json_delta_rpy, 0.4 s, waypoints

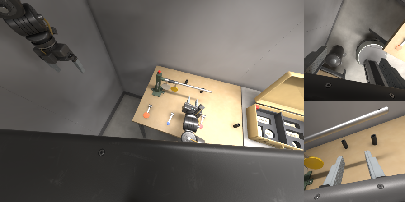R 494 -249 121, 92 -26 -29, -30 -95 -10, 44. L 465 415 389, 0 0 -100, 0 -100 0, 110. Camera 115 3 776, 47 3 -88, 7 -100 0

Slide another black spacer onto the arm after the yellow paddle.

{"right": {"position": {"x": -69.3, "y": -138.1, "z": -5.6}, "rotation": {"roll": 4.2, "pitch": 12.7, "yaw": -9.2}}, "left": {"position": {"x": 0.0, "y": 1.5, "z": -0.6}, "rotation": {"roll": 0.0, "pitch": 0.0, "yaw": 0.1}}}
